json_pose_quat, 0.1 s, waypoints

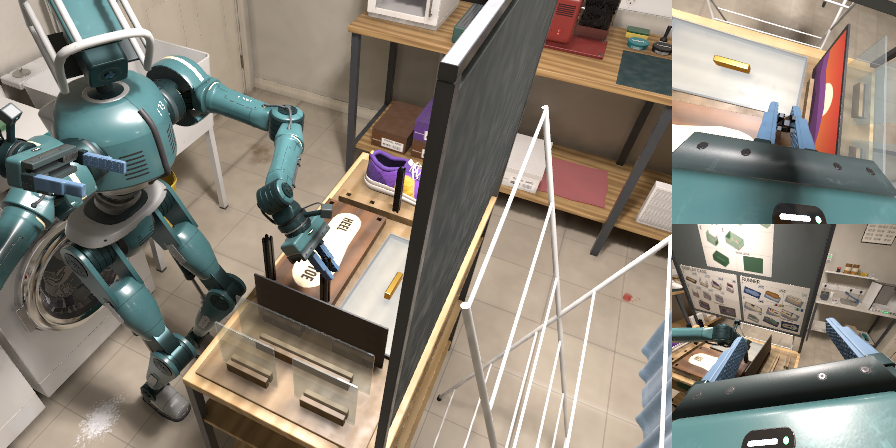R 331 -297 493, 96 27 -8, 28 -90 34, 110. L 625 -38 160, 64 0 -77, 0 -100 0, 18. Base. Camera 961 -726 1028, -31 66 -69, 89 45 2
{"right": {"position": [0.331, -0.297, 0.493], "rotation": [0.026, 0.701, 0.224, 0.676], "gripper": 0.110}, "left": {"position": [0.625, -0.038, 0.160], "rotation": [0.002, 0.941, 0.000, 0.339], "gripper": 0.018}, "base": [0.000, 0.000, 0.000]}

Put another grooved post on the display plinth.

{"left": {"position": [0.625, -0.038, 0.157], "rotation": [-0.003, 0.941, -0.002, 0.338], "gripper": 0.001}}
